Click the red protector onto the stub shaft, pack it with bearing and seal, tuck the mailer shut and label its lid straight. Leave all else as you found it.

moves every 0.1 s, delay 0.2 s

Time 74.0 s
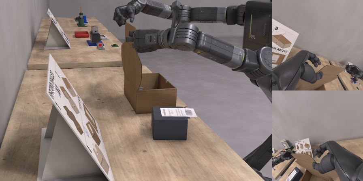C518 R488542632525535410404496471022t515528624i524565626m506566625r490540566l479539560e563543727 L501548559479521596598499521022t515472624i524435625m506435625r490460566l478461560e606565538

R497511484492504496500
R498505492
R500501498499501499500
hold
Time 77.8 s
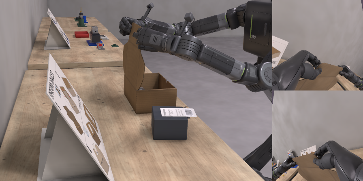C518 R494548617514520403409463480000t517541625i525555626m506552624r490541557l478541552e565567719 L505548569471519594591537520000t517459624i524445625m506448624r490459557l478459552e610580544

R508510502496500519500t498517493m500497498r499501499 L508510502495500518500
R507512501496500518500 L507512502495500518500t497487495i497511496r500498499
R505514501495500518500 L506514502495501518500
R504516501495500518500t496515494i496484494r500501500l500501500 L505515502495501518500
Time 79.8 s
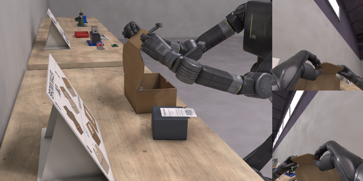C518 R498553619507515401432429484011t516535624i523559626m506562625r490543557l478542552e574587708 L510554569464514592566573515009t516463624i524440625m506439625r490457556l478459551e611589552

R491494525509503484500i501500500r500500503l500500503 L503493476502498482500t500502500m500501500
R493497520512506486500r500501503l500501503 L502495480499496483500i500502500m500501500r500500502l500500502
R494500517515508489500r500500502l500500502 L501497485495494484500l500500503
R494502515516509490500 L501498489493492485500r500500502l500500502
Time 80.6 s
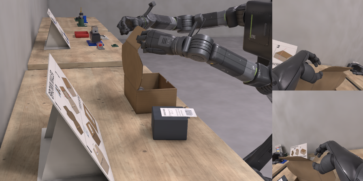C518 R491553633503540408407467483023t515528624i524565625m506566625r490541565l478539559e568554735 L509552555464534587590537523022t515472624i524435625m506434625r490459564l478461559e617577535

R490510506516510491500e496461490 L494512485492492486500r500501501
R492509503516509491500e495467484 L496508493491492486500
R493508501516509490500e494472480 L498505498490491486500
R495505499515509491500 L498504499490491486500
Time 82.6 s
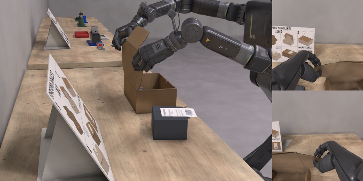C518 R484571635498576435400499503007t516539622i523560624m506560624r490541565l479539559e563527724 L504571548471576557589501545007t516462622i523440624m506440624r490460565l479461559e614564529

Rt503523490i498488496m500488495r500500497l500500497 Lt503478490i498512496m499511495l501500497
Rt503523488i498488495m499488494r500500497l501501498 Lt503477488i499512495m499512494r500500497l501499497
Rt503520489m499488494r500500497l501501498 Lt503479490i499510496m499512494r500500497l501499498
Rt503521490i499489496m499486494l501501498 L502498501500499500500t503479490i498511496m499513494l500500498
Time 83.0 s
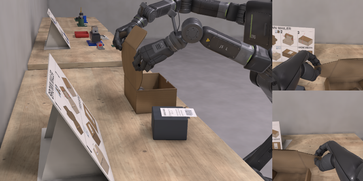C518 R484571635498576435400499503000t516544621i522556623m506558623r490540563l479539556e563527724 L504571548471576558589501545000t516456620i522444623m506442623r490460562l479461556e614564530

R506499503499505500500r500500497l500500498 L506499503501495501500i498511496m500514494r500500497l500500498
R512500503497510500500t503522489i499488496m500486494r500501497l500500498 L511500504503490502500t503478489i498512495l500500498
R519502503495514501500t503523488m500485493l500500498 L517501507504486503500t503477489i498513495m500515493r500499498l500499498
R522502502494516501500e503500509 L519501510505484504500
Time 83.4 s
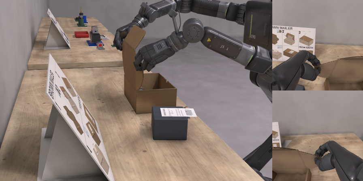C518 R485571635495576435400499507000t516544621i522555623m505557624r490540559l479540554e563526725 L505571548467575557587501549000t516456621i523445624m506443624r491460559l479460553e615564529

R523503500493518502500t503524488i498488495r499501498l500501498e501505506 L519501513505483505500
R522503497493519502500 L517502515505482506500r499499499l500499499
R522503495493518502500 L516502518505482506500
R521503492493518502500 L514501520505483506500
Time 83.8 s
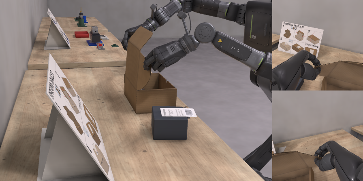C518 R493572635477570432404497529000t514543621i522554624m502557624r490542557l479541551e565526729 L512572551450569552574502568000t515456621i522445624m509443624r491459557l479459552e624570525

R520503489493518503500 L512501522504483506500t504476487r500499499
R520503487493518503500 L510502523504482505500e495517515
R518503485495518502500t504526486m503488494r500501500e490520469 L507501523503482504500
R516502483497519501500e490525463 L505501524502482502500
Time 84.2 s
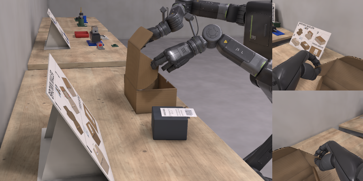C518 R500572632456562435415496553000t515543622i522555624m502555623r490542556l478542551e563531726 L517573556433562541554503584000t516456622i522444624m508444624r490458556l478458551e628578527

R514502481498519500500e491525457 L502500525502481501500
R513501480498519500500i498486494m499490496e494524454 L501501525501482501500
R514505483498515502500e497525461 L503504522500485503500
R517510489498511505500e500528472 L508509518499490506500
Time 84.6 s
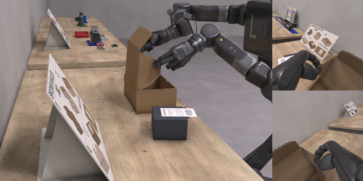C518 R504573626439558446433497574000t517542622i523556624m507554623r490543556l478542551e559539713 L519573564422559523529502596000t517457622i522444624m508445623r490458556l478458551e621583535

R520517496498506508500e503534486 L514516514498495509500
R521521500497501511500e505536497 L517520510498499511500
R520525503497498512500e507537505 L518524507497502512500
R518528504498497512500e508537507 L516526505497503512500
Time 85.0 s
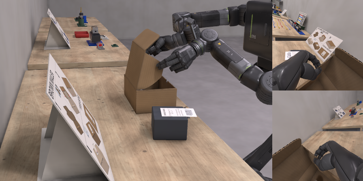C518 R510576624427551454445495583000t517542622i523557624m505554623r490543556l478542551e558550701 L523577568414551511516506599000t517458622i522444624m508445624r490458556l478458551e619588542

R515526504499497510500e510535508 L513524504496504510500
R511522502499497508500t500521490i498489495m500493496e510530507 L509520503497503508500
R507515501500497505500t500507497i499496499m500498499e507519505 L505513502498502505500
Rt500500499i500501500m500501500 Lt501473485m497511494r500499500
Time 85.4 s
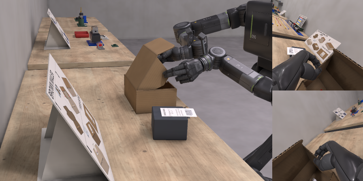C518 R516585625421536451444488582000t517542622i523556624m505554624r490543556l478542551e561564704 L529585570408537512517512598000t517458622i522444624m508445624r490458556l478458551e631595539

Rt500499500i500501500m500502500
Rt499499500i500501500m500503500
R500501500500500499500t499498500i500502500m500503500
Rt499493500i500505500m500506500r500499501l500499501
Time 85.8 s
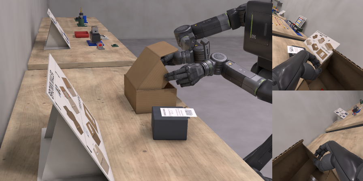C518 R517587626420533450443486581003t518540623i523559625m505555624r490543556l478542551e563568705 L530587570406533512517514598000t517459623i522444624m507446623r490457556l478458551e635597539

R500500500t499492501i500507500m501506501r500499504l501497503 Lm499509495
Rt498493501i501504500m501505501l500498505
Rt499496501i501500500m501503501r500499507
R502499501r500499505l500500502
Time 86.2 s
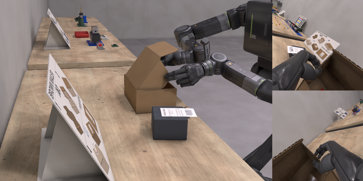C518 R517588625421534450443487581016t516533623i523565625m505562624r490541559l479539553e563569705 L530587570406533512517514598000t517459623i522444624m507446623r490457556l478458551e635597539

R511497504t499498501i500499501r500499505l501500502e503507503
R520495509r500500502e506514508
R522489519l501500502e509517518
R518483528501499500500t500503500i500497500m500498501r500500501l500500503e511515528 Lt500472485m499509496
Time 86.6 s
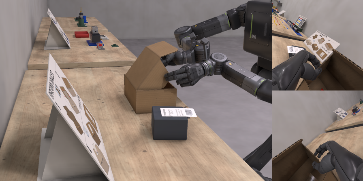C518 R520587626421534450443486581020t515529624i524564625m506564625r490540565l479539557e564570705 L530587570406533512517514598000t517459623i522444624m507446623r490457556l478458551e635597539

R508478528503495499500t500506500i500494500m500496501l500500502e509506536
R499476522505489498500i500494500m500495500e508497540
R493476513506485497500t500505500i500494500m500494500e508494538
R491478506508483497500t500505500i500493500m500494500e506488534
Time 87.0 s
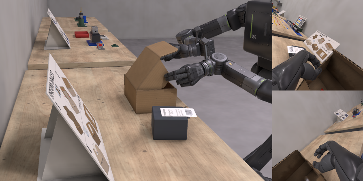C518 R526580636424537447439485578013t515533625i524560626m506561626r490540566l479539559e568575715 L530587570406533512517514598000t517459623i522444624m507446623r490457556l478458551e635597539

R491478503508482497500t500505500i500493500m500495500 L500501500
R491477502508482497500t500505500m500494500
R491478502508482496500t500505500
R490478502508482496500t500505498i499496498m500497498r500500499
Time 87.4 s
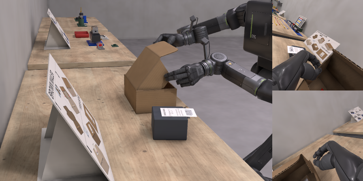C518 R523572638440546435422481559000t515539625i524553626m506554626r490540566l479539559e570570729 L530587570406533512517514598000t517459623i522444624m507446623r490457556l478458551e635597539

R489479500508482496500t501513495i498493497m500494496r500500497l500500498
R488480497509482497500t502517493i498492496m499492495l501500497 Lt499472484m499508496
R486482490509482497500t501509497i499496498m499496498r500500497l501501497e497473507
R482483483508482496500t500503499i499499499m500499500r500500497l501501497e492473496
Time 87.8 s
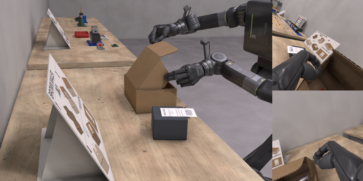C518 R519564638460557428409481535000t515543624i524550625m507551624r490540565l479539558e571559739 L530587570406533512517514598000t517459623i522444624m507446623r490457556l478458551e635597539

R478486472508482496500i499498500r500500497e487477484
R475491464508482496500r500500497l500501498e483480471
R474495459509482496500r500501498
R476499458509482496500r500501499
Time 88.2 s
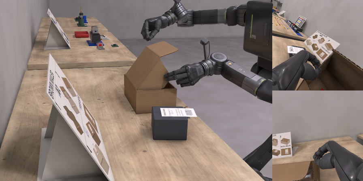C518 R512559630482567428402483509000t515543624i524551626m506551625r490540561l479540555e568549738 L530587570406533512517514598000t517459623i522444624m507446623r490457556l478458551e635597539

R481504460509482497500r500501500l500500501
R487509464508483497500
R494513468508483497500
R498516470509482496500
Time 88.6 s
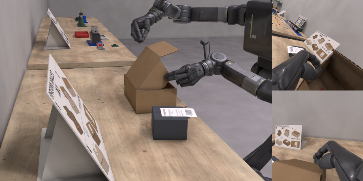C518 R503559614503576435402489482000t515542624i524550626m506551625r490541560l479541554e561542722 L530587570406533512517514598000t517459623i522444624m507446623r490457556l478458551e635597539

R502517474509483497500 Lt498472484m499507497
R505517477507485497500
R510516486504490498500
R513513496
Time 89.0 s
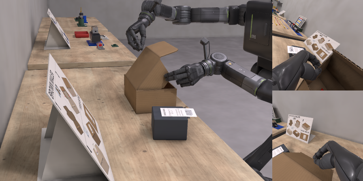C518 R503566603522582447409498458000t515542624i524550626m506551625r490541560l479541555e558542705 L530587570406533512517514598000t516459622i522444624m506446623r490457556l478458551e635597539

R510507502501499501500
hold
R501499501500500500500
hold
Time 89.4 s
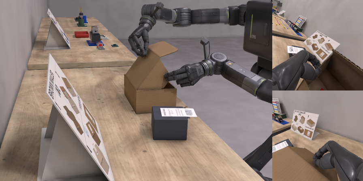C518 R507571601526583451412500453000t515542624i524550626m506551625r490541560l479541555e558544702 L530587570406533512517514598000t516459622i522444624m506446623r490457556l478458551e635597539

hold
L501499500500500500500
hold
hold
Lt498471484m500506498
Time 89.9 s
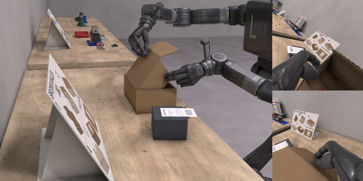C518 R507571601527583451412500453000t515542624i524550626m506551625r490541560l479541555e558544702 L530587570406533512517513598000t516459622i522444624m506446623r490457556l478458551e635597539

L501499500500500500500
hold
hold
hold
Lt498479490i500509496m499504498
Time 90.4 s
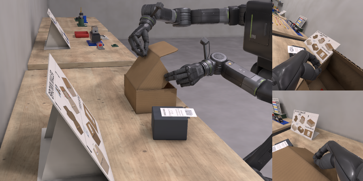C518 R507571601527583451412500453000t515542624i524550626m506551625r490541560l479541555e558544702 L530587570406533511516513598000t516459623i522444624m506446624r490457556l478458551e635597539

Lt499494497i500503499m500501499
Lt500501500i500499500m500499500
Lt500501500i499499500m500498500
Lt499501500i499498500m500497501
Lt499501499i500497500m500497500
Lt499506500i500493501m500493501r500501502l500501501
Lt499509501i501494501m500493501r500502503
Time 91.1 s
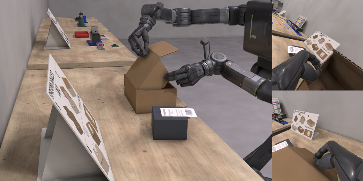C518 R507571601527583451412500453000t515542624i524550626m506551625r490541560l479541555e558544702 L530587570406533512517513598003t517462623i522443624m506444624r490457556l478458551e635597539

Li501496501r500503504l500502505
Li502499500r500501506l500501504
L503498502i501500500m500499500
L512498503500501499500r500500504l501501503
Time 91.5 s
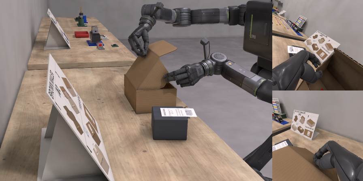C518 R507571601527583451412500453000t515542624i524550626m506551625r490541560l479541555e558544702 L530587570406533512517513598018t515470624i522436625m506437625r490459559l478460553e635597539

Rt500503499 L522496502l501501503
L529490493r500500502
L528480484499501499500t500498500i500502500m500503500l500500502e519486478
L518464481499502496500t500496500i500504500m500504500e506476475
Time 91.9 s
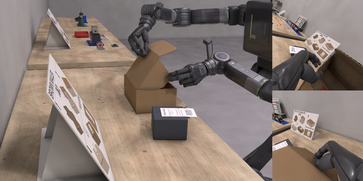C518 R507571601527583451412500453000t515542624i524550626m506551625r490541560l479541555e558544702 L534587570407534512518513598020t515471624i523436625m506436625r490460565l479461558e638597538

L506451484500502492500m500504500e488472479
Rt501503499 L496443492500503489500t500497500i500504500m500504500e469470488
L490443503500504487500t500497500i500504500m500504500e456470498
L485449520500505487500i500504500m500504500e443472513
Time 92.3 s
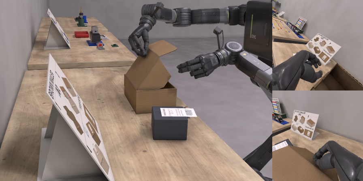C518 R507571601526583451412500453000t515542624i524550626m507551625r490541560l479541555e558544702 L541574563409539514520513597013t515468624i523439625m506440625r490460566l478461560e640589529

L481460536499505486500t500497500i500504500m500504500e436474525
L479475548499504487500t500497500i500504500m500504500e437477536
L479486552499504487500t500497500i500504500m500505500e446480540
Rt500503499 L483495550500505485500t499497500i500505500e456482539
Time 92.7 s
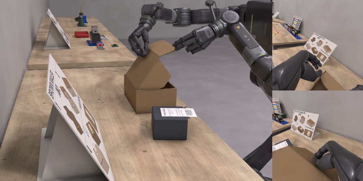C518 R507571601527583451412500453000t515542624i524550626m507551625r490541560l479541555e558544702 L536555570419555519528509595005t515465624i523444625m506445625r490460566l478461560e619578533

L489502542500505484500t499497500e467484532
L496511530500505486500t500497500i500502500e481487518
R502499500 L502518520500504491500t500497500e494492504
R504500500 L509524510502502499500e508507493
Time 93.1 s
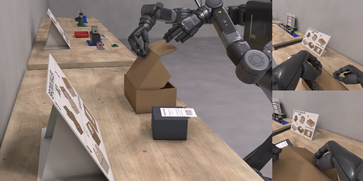C518 R507571601527583451412500453000t515542624i524550626m507551625r490541560l479541555e558544702 L529553589433570523536503593000t515461624i524449625m506449625r490460566l478461560e601570549

R505502501 L513527505503501506500t501492497i499505498m500505498r500500499l500499499e518522489
R507503501 L514531502505500511500t502480491i497511495m499510494r500500497l501500497e526531488
R506502502 L511531501505500513500t503479491i497511495m499511494l501499497e530532487
R507502502 L507533501506500514500t501489496i498506498m499506497r500500497e532531488
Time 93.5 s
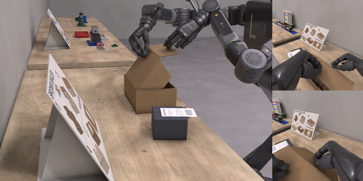C518 R507571601527583451412500452000t515542624i524550626m507551625r490541560l479541555e558544703 L532562595437573527539500592000t515459624i524450625m506449625r490460566l478461559e602572548

R507504502 L504534501506500514500t500499500i500501500m499500501r500500497l501499497
R508505502 L500534500505500514500t500500499i500501500m498499501r500500497
R508507503 L498532499505500514500r500500497l500500498
R509507503 L496530499505500512500i499501499r500499498l499499499
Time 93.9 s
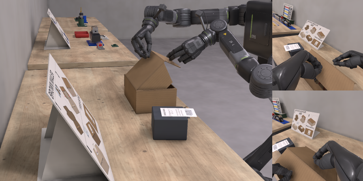C518 R510573602526583451412500453000t515542624i524550626m506551625r490541560l479541555e558545705 L535575595425558532539500592000t515458624i524450625m506452624r490459562l479460556e614584543

R509508502 L496526499504500510500r499499499e522514496
R508507502 L498522499503500508500r499499500l500500501e517509497
R508508503 L500519500502500505500r500500501
R508509503 L502518500
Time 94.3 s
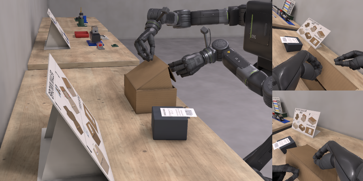C518 R513576602526583451412500453000t515542624i524550626m506551625r490541560l479541555e558547707 L533586595416542535539500592000t515460623i523451625m505452624r490459559l478459554e625592541

R509510502 L505514501
R507510502 L515504503m501500500
R507510502 L525491500t501498500
R509515502t502515494i498492496m499492496r500500501 L530484485t500502500i501496501m501496500r500500502l501500501e518491479
